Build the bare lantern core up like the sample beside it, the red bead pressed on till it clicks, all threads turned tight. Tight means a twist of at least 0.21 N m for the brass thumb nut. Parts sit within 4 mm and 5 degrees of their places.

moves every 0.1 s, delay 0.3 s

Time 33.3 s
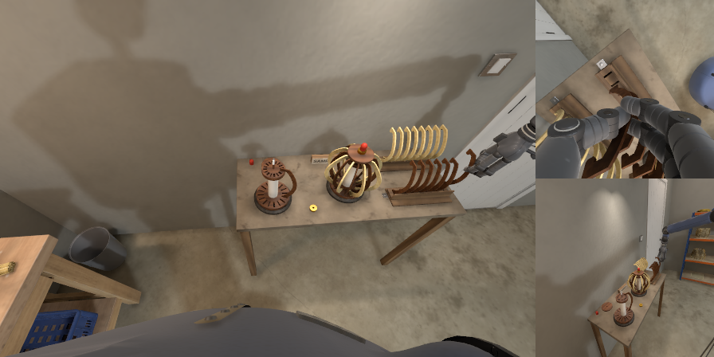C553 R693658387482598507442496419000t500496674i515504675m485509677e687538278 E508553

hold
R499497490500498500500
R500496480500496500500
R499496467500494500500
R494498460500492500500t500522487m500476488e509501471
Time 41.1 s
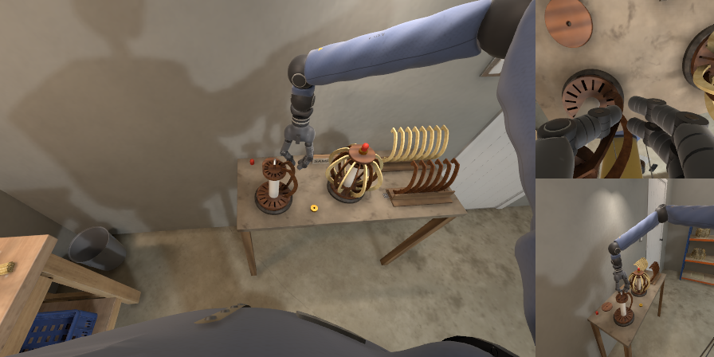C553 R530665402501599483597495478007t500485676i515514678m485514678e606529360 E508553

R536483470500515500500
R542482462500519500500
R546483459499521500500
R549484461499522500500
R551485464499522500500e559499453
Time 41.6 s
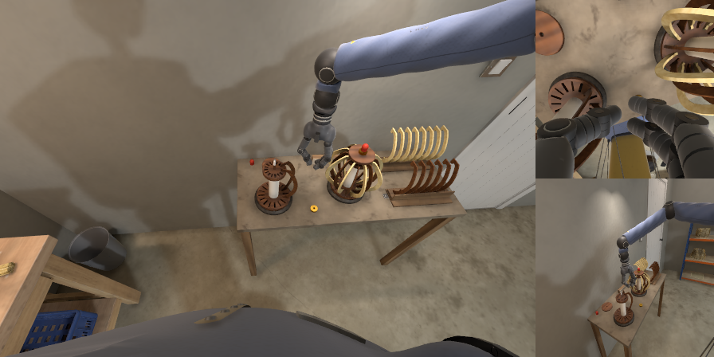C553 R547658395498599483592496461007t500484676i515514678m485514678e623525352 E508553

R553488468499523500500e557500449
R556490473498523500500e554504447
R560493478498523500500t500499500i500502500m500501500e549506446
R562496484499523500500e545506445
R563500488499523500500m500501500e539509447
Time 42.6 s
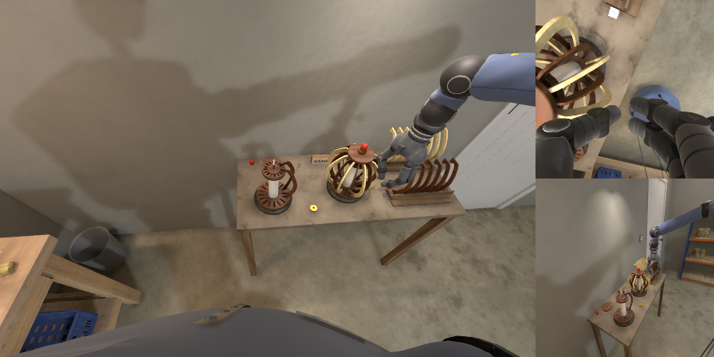C553 R605651371484598490533496406009t500484676i515516678m485515678e676527300 E508553

R563506500500522499500e514509468
R563506500500523499500e513510469
R562508501500522499500e511511473
R563509502500522499500e509510477
R562509504500522499500e506509484
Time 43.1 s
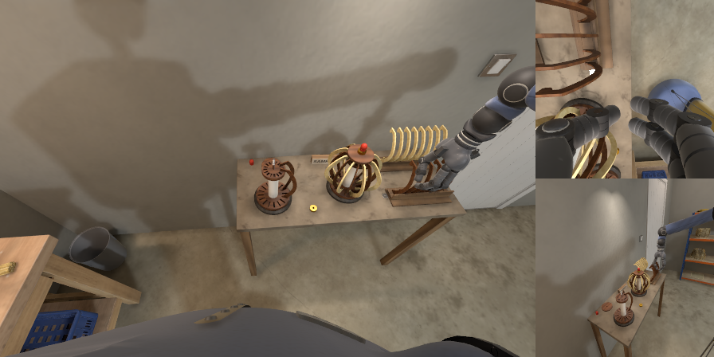C553 R639655371480598495494494400011t500483676i515516678m485516678e687533279 E508553

R561509506501522499500e503508490
R555510509501520499500
R545512511501516499500
R532512513500512499500
R518510513500507499500
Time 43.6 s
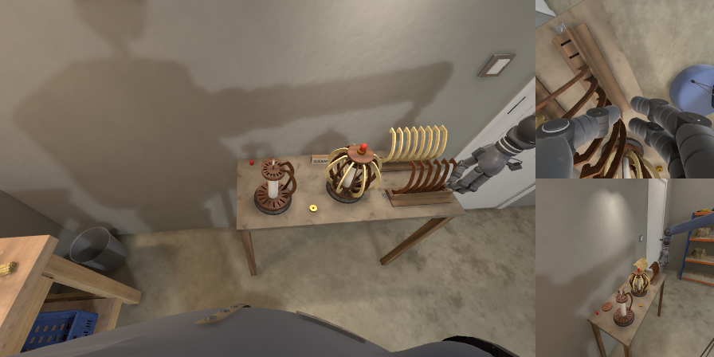C553 R672661373479598503456494411011t500483676i515516678m485516678e690538268 E508553

R507507510501503499500
hold
R498499500
hold
R499499499500500499500
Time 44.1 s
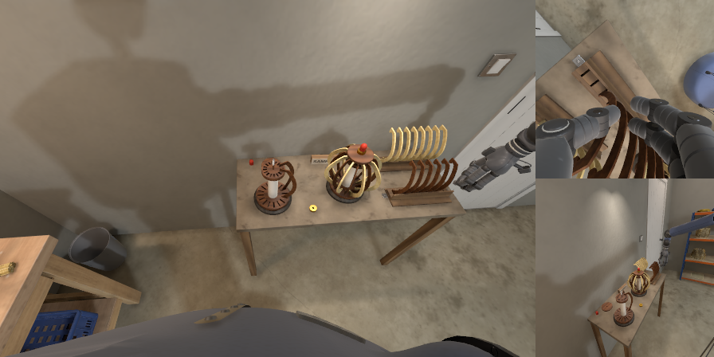C553 R684667379480598506442494419011t500483676i515516678m485516678e689541272 E508553

hold
hold
R498498499
R498498499
R498500504
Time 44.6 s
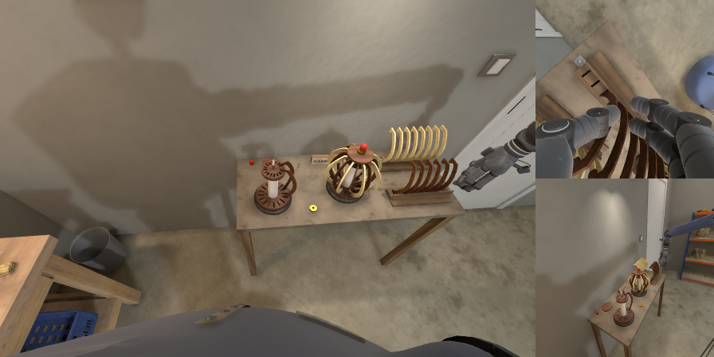C553 R684667379481598507442494419011t500483676i515516678m485516678e689541272 E508553

R497503510
R497504514
R498503513500500499500
R499501510
R499500506
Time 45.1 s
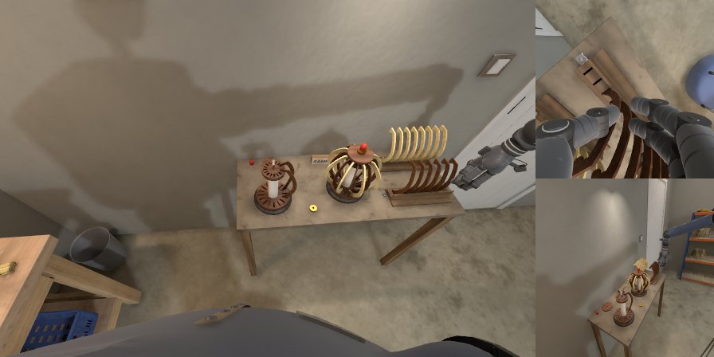C553 R684669382481598506442494419011t500483676i515516678m485516678e689541275 E508553

R500499503
R500499501
hold
hold
Rt500502500i500497500m500497500
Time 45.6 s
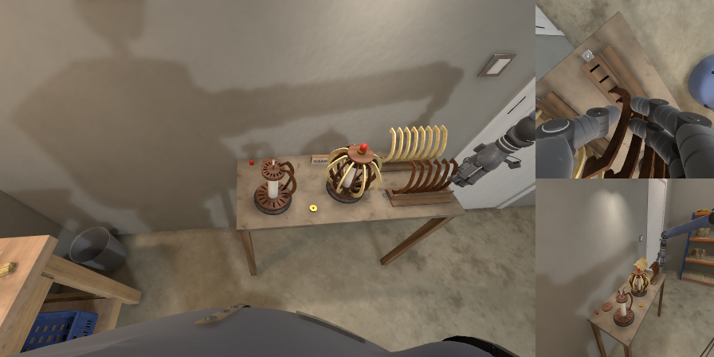C553 R684670387482598506442495419011t500483676i515516678m485516678e687542280 E508553

Rt500504500i500496500m500496500
Ri500496500m500496500
Rt500504500i500496500m500495500
Rt500504500i500496500m500495500
Rt500504500i500496500m500495500
Rt500504500i500496500
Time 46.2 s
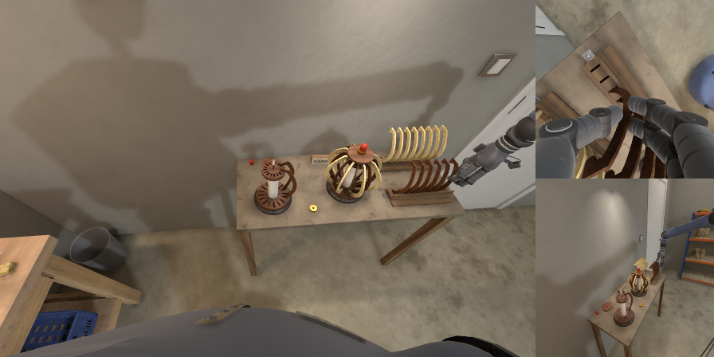C553 R684670387482598507442495419004t500486676i515513678m485512678e687542280 E508553

R499496499t500508496i500494497m500493497
R499493499t500518490i500487493m500485492
R499488499t500526483i500480489m500477487
R499484499t500524486i500483491e499495502
R499481500i500484492m500477488e499494502
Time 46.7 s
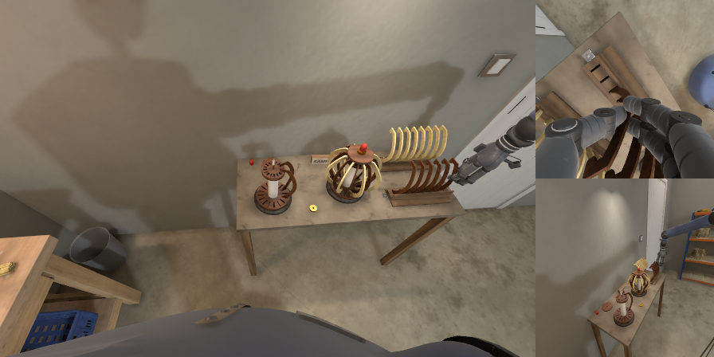C553 R685670387482598507442495419000t500492675i515506676m485508678e687542280 E508553

R499480500e500493501
R499480499
R499483499
R499488499
R499491499
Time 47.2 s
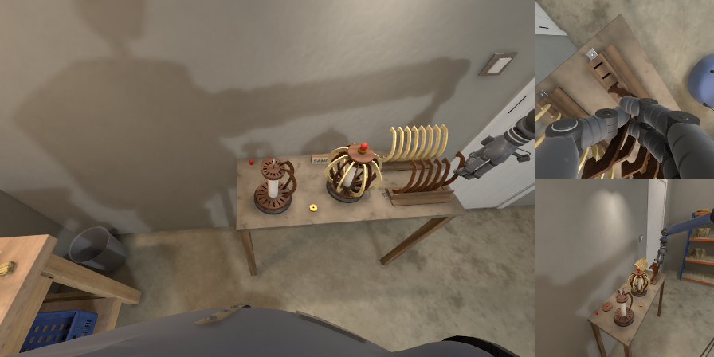C553 R685661387482598507442495419000t500494674i515503675m485507677e687538278 E508553

hold
hold
hold
R500497490500498500500
R501497480500496500500
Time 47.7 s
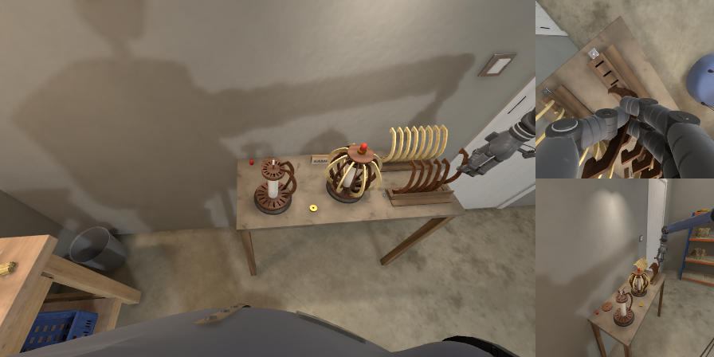C553 R685657387482598507442495419000t500494674i515503675m485507677e687537277 E508553

R500498468500492500500
R496499461500489500500
R488498462500486500500
R478496468500484500500e504497483
R463495476499481500500
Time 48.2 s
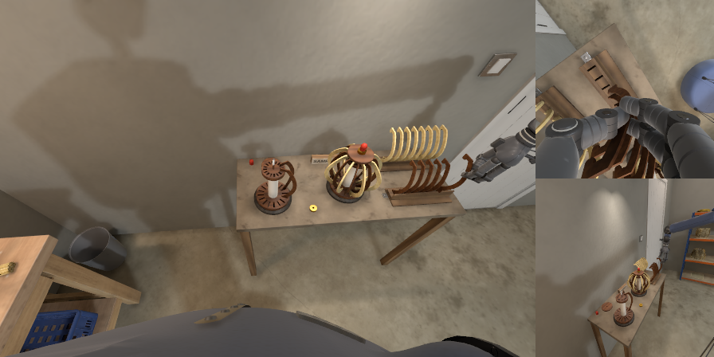C553 R685657377481598505449495414000t500494674i515503675m485507677e689537271 E508553

R451492483499479500500t500522488m500476487
R442491489499479501500
R437490493499478501500
R435490497499478501500e493492526
R435489499499478500500e490487532
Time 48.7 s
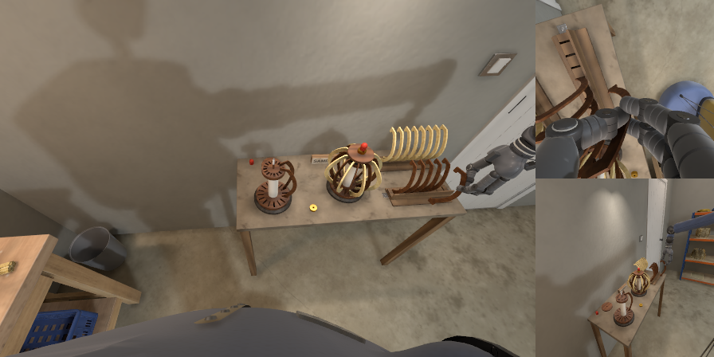C553 R668655364481598499479495402000t500494674i515503675m485507677e692535261 E508553

R435489501499479500500
R434490502499479501500
R435490503500479501500e484490539
R435490504500479501500e482488541
R435488506500480501500e478489545
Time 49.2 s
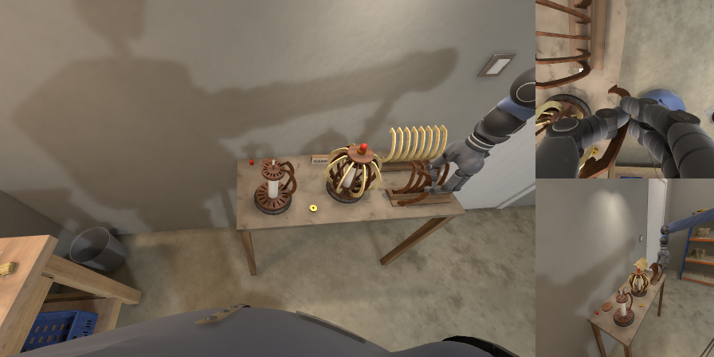C553 R636651363484598492518494402000t500494674i515503675m485507677e688531273 E508553

R435489507499481501500e474488548
R435490509500481500500
R436491512500481500500
R437491515500480501500
R438492520500480501500e458490552
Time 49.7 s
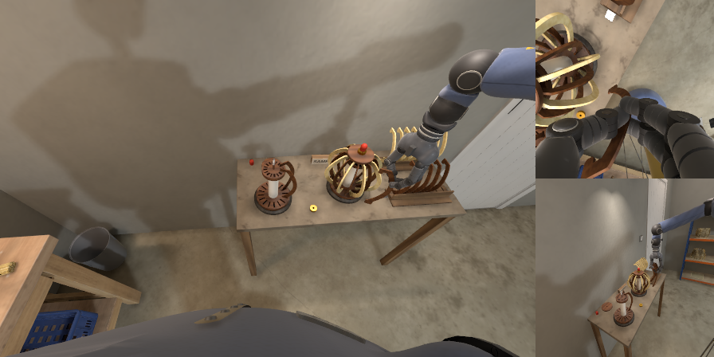C553 R603646366488598486552494415000t500494674i515503675m485507677e678524296 E508553

R441494526500480500500t500521488i500484492m500475486e453490553
R444496532500480500500e447492553
R449500538500479500500e446495549
R454503543501479500500e444497545
R458506546501478500500e442499542
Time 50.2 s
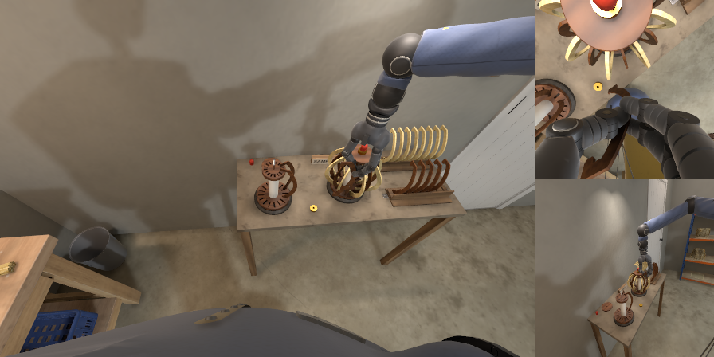C553 R572643377494598482579494439000t500494674i515503675m485507677e656518325 E508553

R460507548501477500500
R460508548501475500500
R459510545501474500500
R456511537502472500500
R453512527502471500500
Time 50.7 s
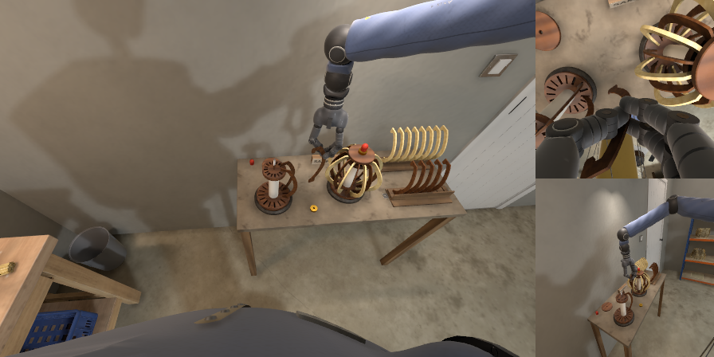C553 R550646401502598481597494475000t500494674i515503675m485507677e626516348 E508553

R451512514502471500500
R451513502502472500500e447501514
R454515491502474500500
R459515485501478500500
R471514485500485501500
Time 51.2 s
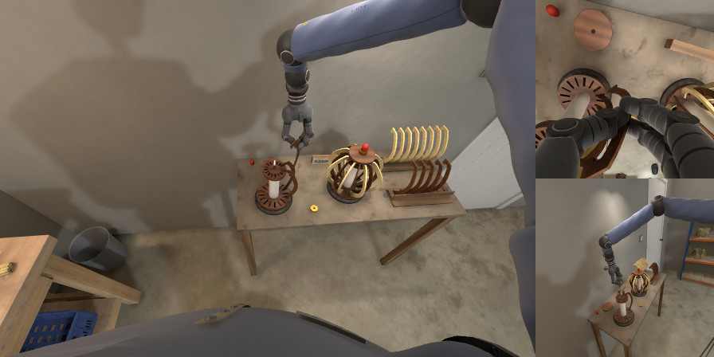C553 R527653415510598484597494525000t500494674i515503675m485507677e593517362 E508553

R482510489501492501500
R492505493501497500500
R497501496500499500500
R499499499
Rm500474485
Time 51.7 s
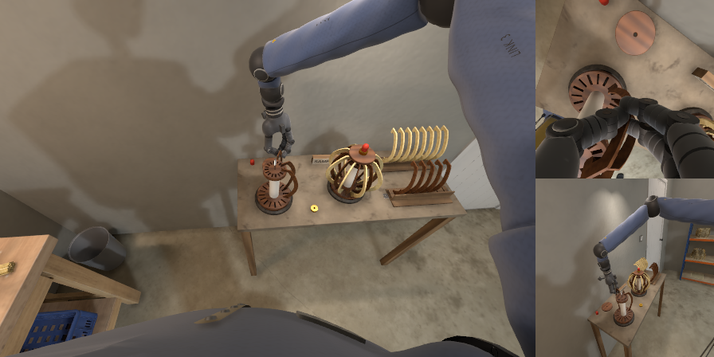C553 R512660410514598489585494552000t500494674i515503675m485507677e577518366 E508553

hold
R499501499500499500500
R499504499500498500500
R499505499
R499504499
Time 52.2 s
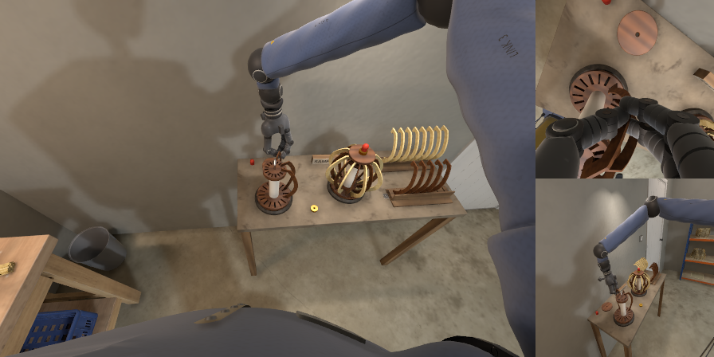C553 R512661410514598488585494552000t500494674i515503675m485507677e576519366 E508553

R499503499
R499503499
R499502499
R499502498
R499502498
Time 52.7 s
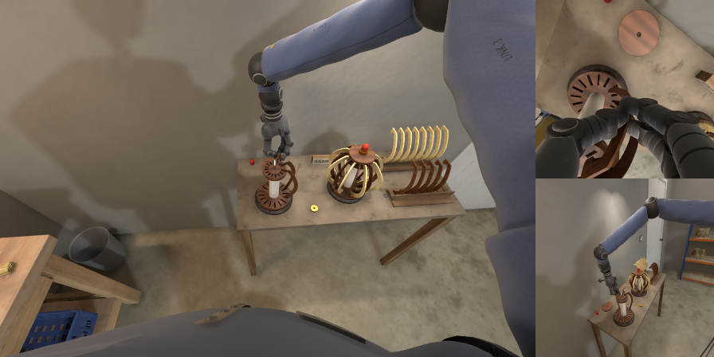C553 R512663410514598488584494554000t500494674i515503675m485507677e576520367 E508553

R499503499
R498503499
R498504499
R499503499
Rt500520489m500473485
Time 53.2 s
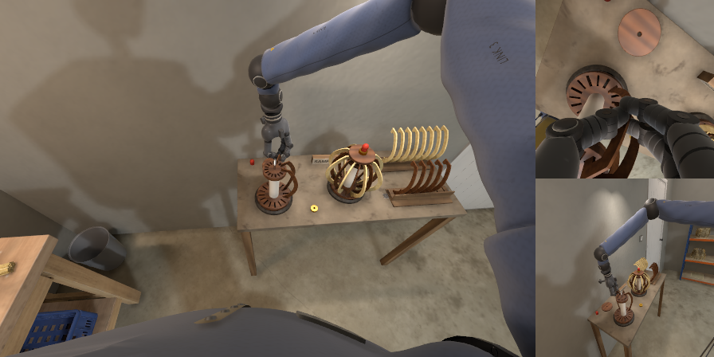C553 R512665410514598489584494554000t500494674i515503675m485507677e576522367 E508553

R499500499
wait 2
Rt500516492i500488494m500479489
Rt500505498i500496498m500493497
Rt500499500i500501500m500501500
Rt500498500i500502500m500502500
Rt500497500i500503500m500503500
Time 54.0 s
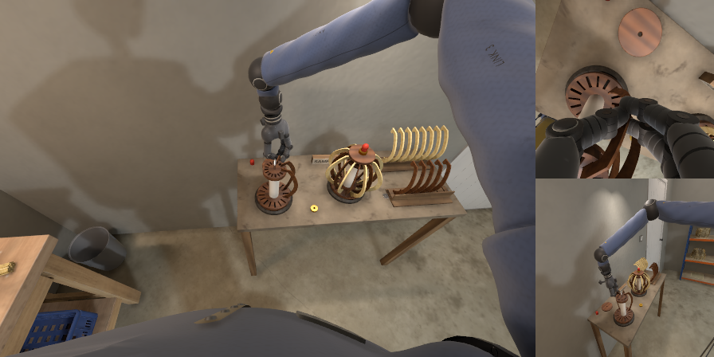C553 R511667410514598489584494554000t500494674i515503675m485507677e575523367 E508553

Rt500497500i500503500
Rm500502499
Rt500498500
hold
R500498499
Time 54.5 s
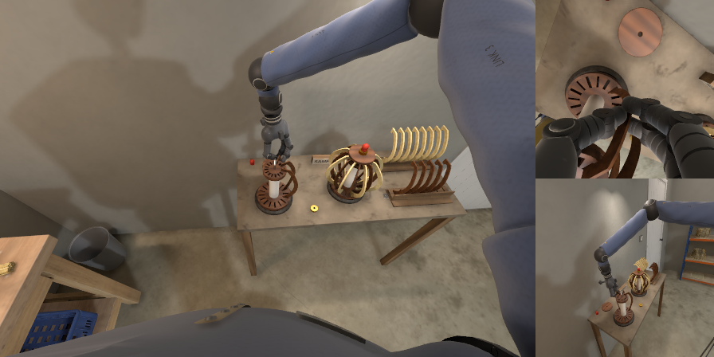C553 R511667410514598488584494554000t500490674i515506675m485511678e575523367 E508553

Rt500499501i500503501m500501501
Rt500497501i500505502m500502501
R500499500i500506502
R502496506t500497501
R504493514t500498501i500503501
R506491521
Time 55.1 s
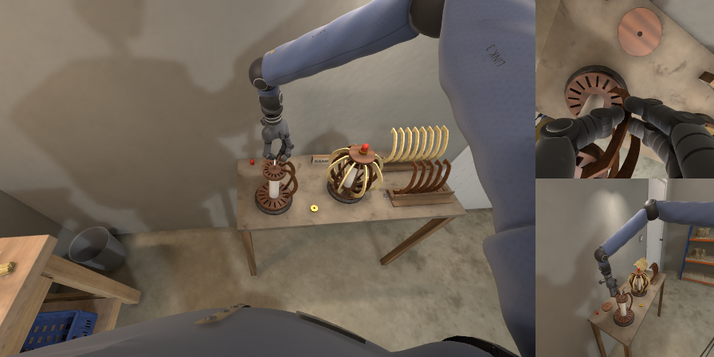C553 R512667410514598489584494554001t500488675i515509676m485513677e576523367 E508553

R508490522500501500500
R513489514501505500500
R520488503501510500500
R530486488500516500500
R538485477500522500500
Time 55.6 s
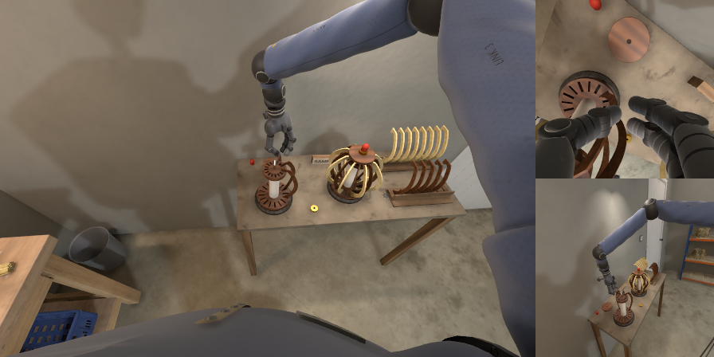C553 R515664418514598488584495553007t500485676i515514678m485514678e575522367 E508553

R543486467500526500500
R545489459499528500500
R543491455499527500500e564502477
R541493454499526500500e564503473
R541494454499526500500e564504469
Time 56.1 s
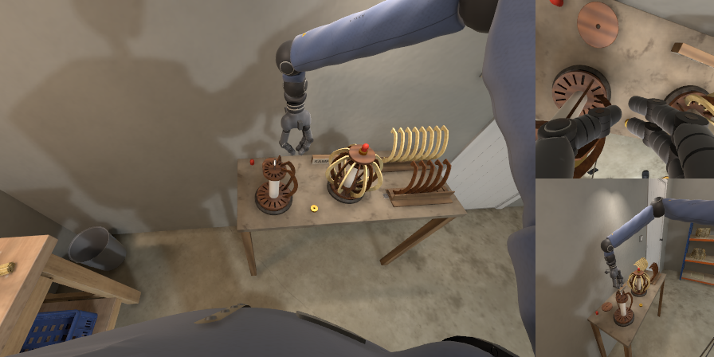C553 R531658411509599486597494524007t500485676i515514678m485514678e597519362 E508553

R543496454499526500500e564507465
R547496457499527500500e562508461
R549496460498527500500t500499500i500501500m500501500e561509457
R552497465498527500500e559509453
R554498469499528500500e559510447
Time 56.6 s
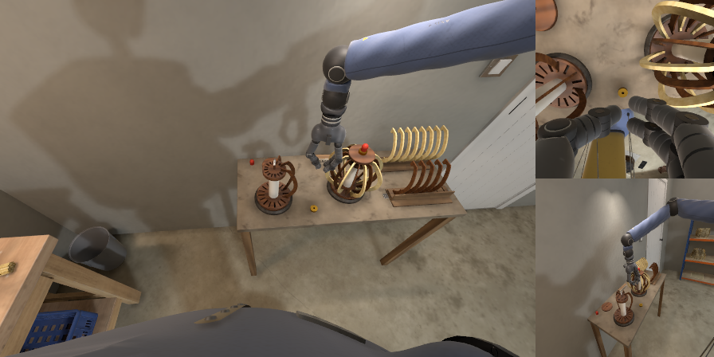C553 R554655388501599483597495476007t500485676i515514678m485514678e631520346 E508553

R557500475499528500500e556510444
R559501480499528500500t500499500i500501500m500501500e548512445
R561503486499527500500e543511445
R562504491499527500500
R562503495500527500500
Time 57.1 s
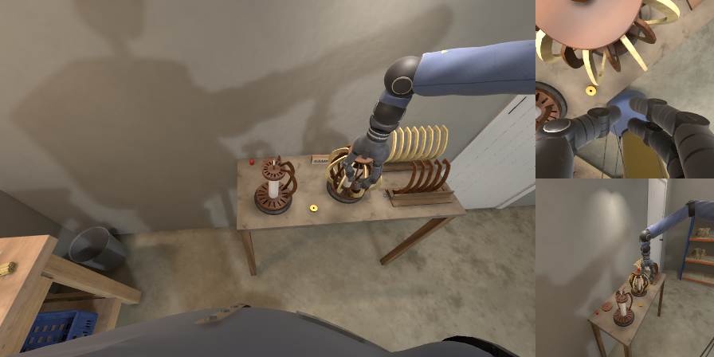C553 R581654371492598484574495432009t500484676i515515678m485515678e662524320 E508553

R562503498500527500500t500499500i500501500m500501500
R562503501500526500500e523510456
R561503503500526499500e517508464
R561503504500526499500e515509466
R561504504500527499500e513511468
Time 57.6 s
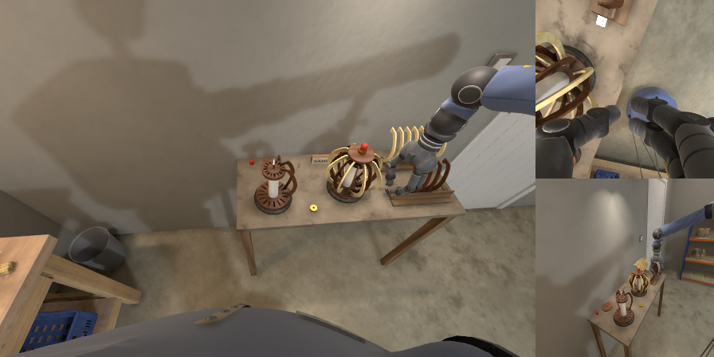C553 R613656367484598489532495405010t500483676i515516678m485516678e681530291 E508553

R562505505500527500500e510511473
R561504507500526500500e508510478
R560505510501526499500e505508485
R557508511501525498500
R548508513501522499500
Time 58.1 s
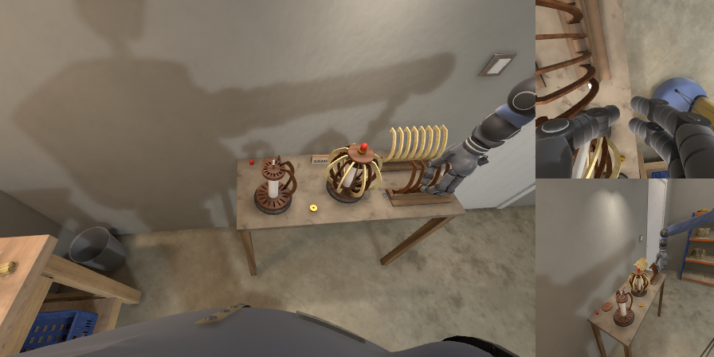C553 R646659369480598497485494401012t500482676i515516678m485516678e689535273 E508553

R537510514500517499500
R522510515500511499500
R510508513501505499500
R502504506501502499500
hold
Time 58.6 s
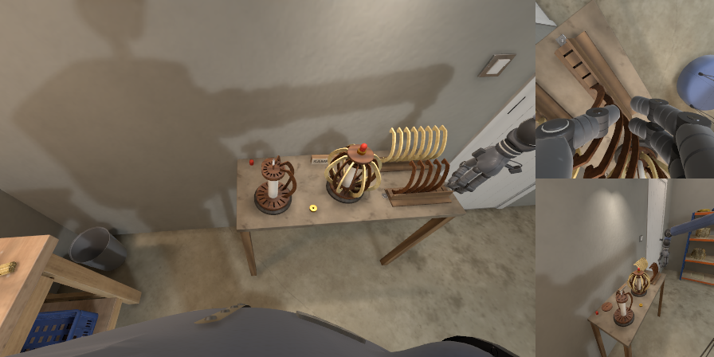C553 R673664376480598505446493416012t500482676i515516678m485516678e690539269 E508553

hold
hold
hold
hold
R498499501
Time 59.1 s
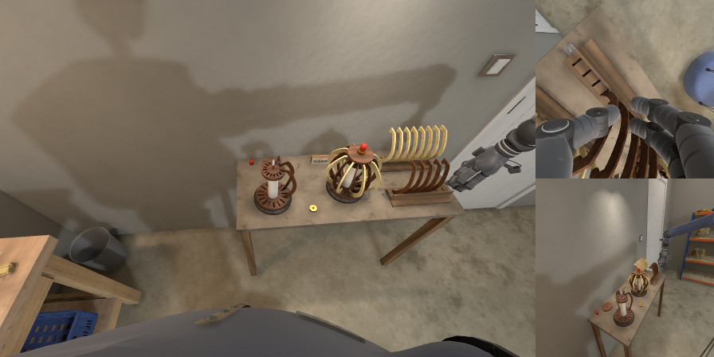C553 R676667379481598507442494419012t500482676i515516678m485516678e690541271 E508553

hold
hold
hold
R498501503500500499500
R498504508
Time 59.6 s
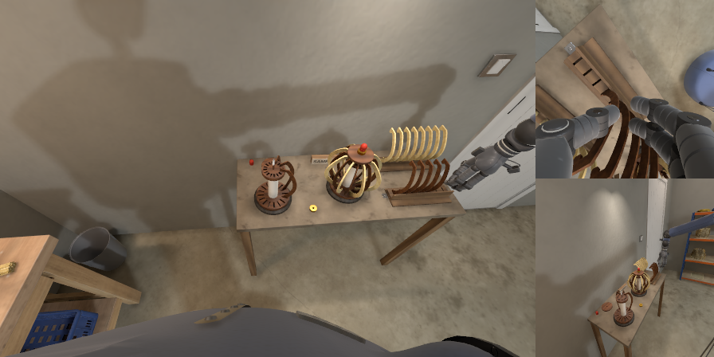C553 R676667380481598507442494419012t500482676i515516678m485516678e689541272 E508553

R498505511
R499504511
R499502509
R499500506
R500499503
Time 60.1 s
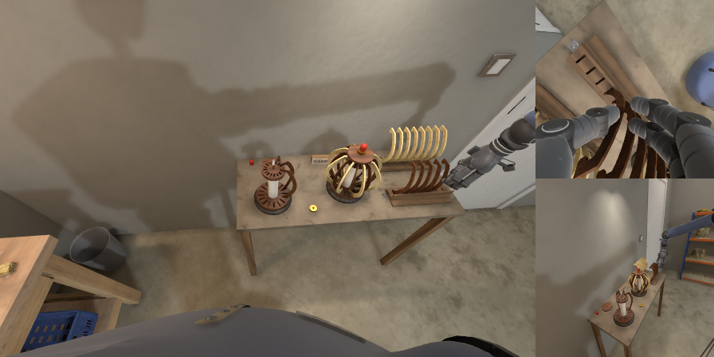C553 R676669383481598507442494419012t500482676i515516678m485516678e688541276 E508553

hold
hold
Rt500504500i500496500m500497500
Ri500495500m500496500
Rt500504500i500495500m500496500
Rt500504500i500495500m500496500
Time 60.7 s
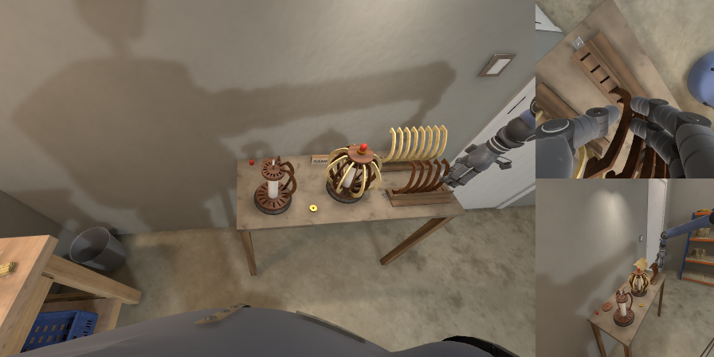C553 R677670386481598507442495419012t500482676i515516678m485516678e687542279 E508553

Rt500504500i500495500m500496500
Rt500504500i500495500m500496500
Rt500501500i500499500m500499500
R499496499t500510495i500492496m500492496
R499493499t500521489i500484492m500484492
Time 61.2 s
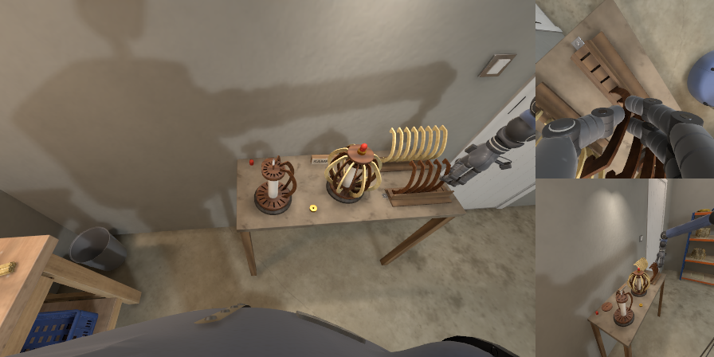C553 R677670386482598507442495419000t500489676i515509678m485510678e687542279 E508553

R499488499t500528483i500479488m500477488e498496503
R499484499t500524486i500481490e499493502
R499481499
R499479499m500478489
R499483499
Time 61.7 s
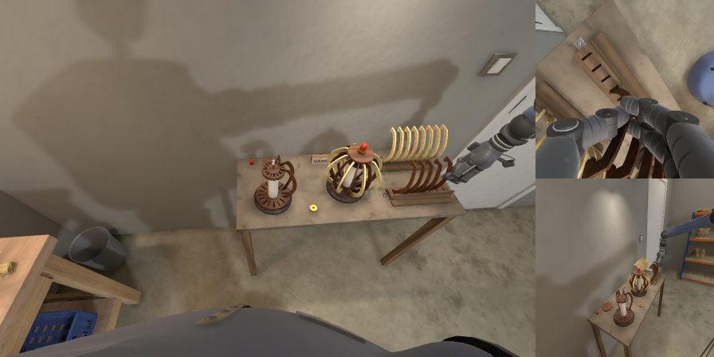C553 R677666386482598507442495419000t500495674i515503676m485508677e687539278 E508553

R499483499
R499487499
R499491499
hold
hold
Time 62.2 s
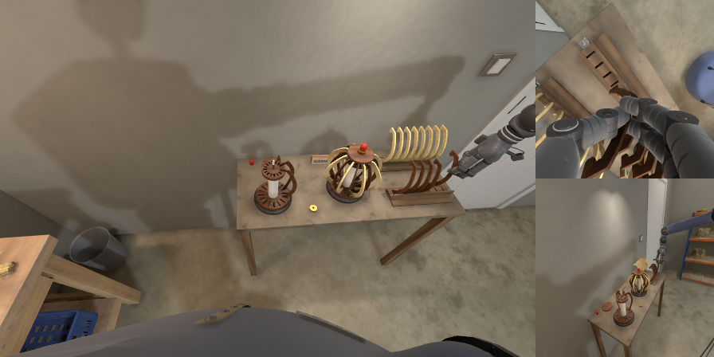C553 R677658386482598507442495419000t500495674i515503675m485508677e688537276 E508553

hold
hold
hold
R499498498
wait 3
R501495491500497500500m500477488
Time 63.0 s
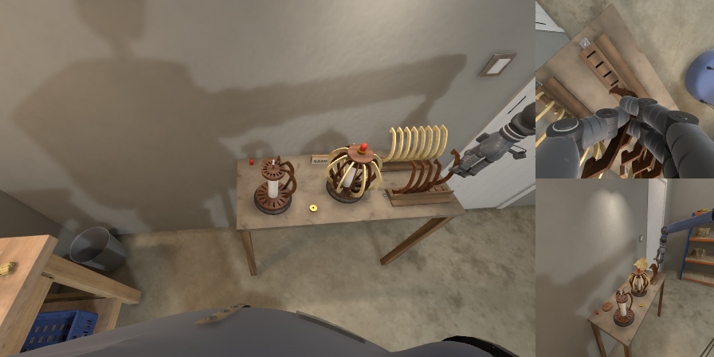C553 R677657386482598507442495419000t500495674i515503675m485508677e688536276 E508553

R503491482500493500500
R503487471500487500500
R500484465500481500500
R494484465499478500500e505493482
R485483471499476500500e502490490
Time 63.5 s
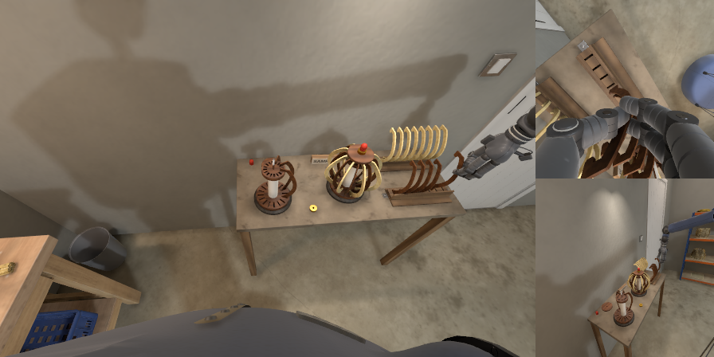C553 R678656381481598506448495415000t500495674i515503675m485508677e689536273 E508553

R471481480499473500500
R458479487499471500500
R447478495498469499500
R441477500498468499500
R437477503498468500500e486481537
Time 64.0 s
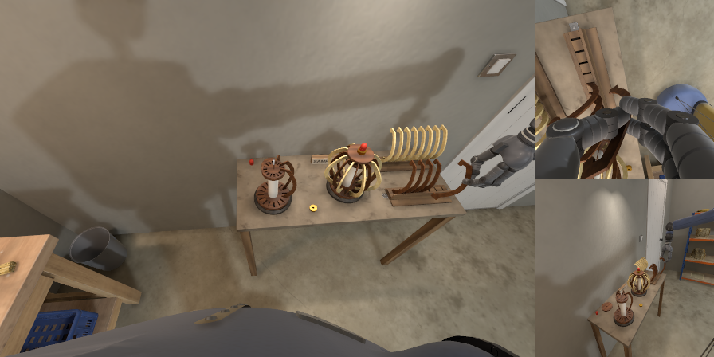C553 R671647367481598498488496401000t500495674i515503675m485508677e691532264 E508553

R437477504499469500500e484480538
R437478506499469500500e481478541
R437479507499470500500e478480544
R437479508499471500500e474474545
R438480508500472500500e469466544
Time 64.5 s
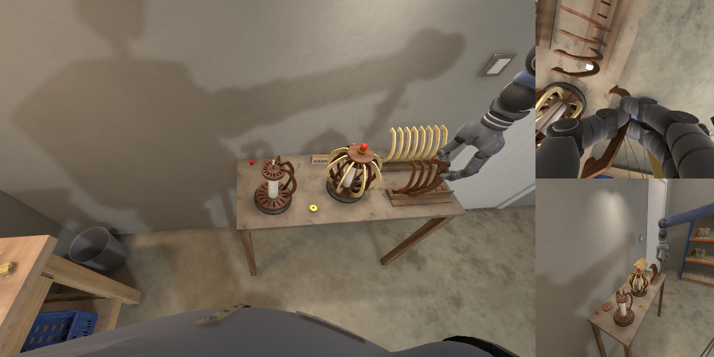C553 R641637367488598488542494410000t500495674i515503675m485508677e686524276 E508553

R439480508500472499500e466466544
R439481509500472499500e465474544
R438481510500471500500e463479544
R438482512500471500500e461480542
R438483513500472500500e458481541
